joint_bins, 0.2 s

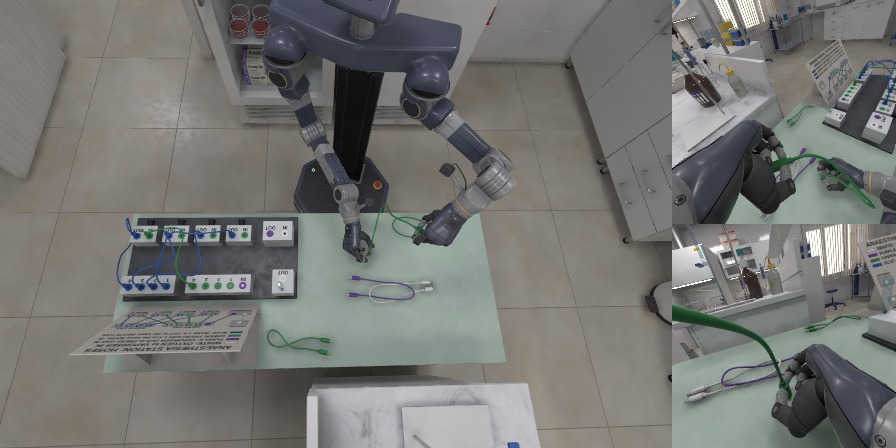R joints -78 18 40 78 -37 -24 85, 497 187 784, 33 75 -58, 94 -26 20, 2, tips 19 34 106, 18 57 109, 6 44 63, -10 42 56, -22 42 51. L joints 62 77 -44 92 90 -95 17, 484 274 1079, -10 -37 -92, -97 26 0, 2, tips 18 -34 106, 19 -57 107, 6 -45 63, -10 -43 56, -22 -42 51. Torso joints 511. Base. Camera 857 102 1963, -36 -5 -93, -24 97 4

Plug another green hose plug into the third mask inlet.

126 127 131 123 122 134 135 0 128 128 128 128 128 128 128 128 128 128 128 128 128 128 128 135 108 116 133 118 135 107 0 128 128 128 128 128 128 128 128 128 128 128 128 128 128 128 127 128 128 128
